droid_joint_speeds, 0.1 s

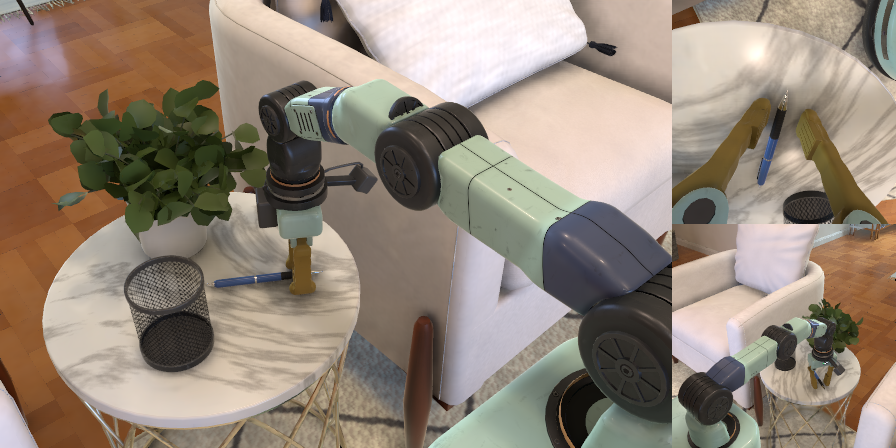R joints 0 77 37 0 66 -61, 476 -1 490, 0 0 -100, -87 50 0, 28. Torso joints 375. Camera -52 358 1104, 60 -47 -65, -62 -78 -1

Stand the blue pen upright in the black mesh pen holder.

[0.00, -0.01, 0.02, 0.00, -0.01, 0.00, 0.81, 0.000]
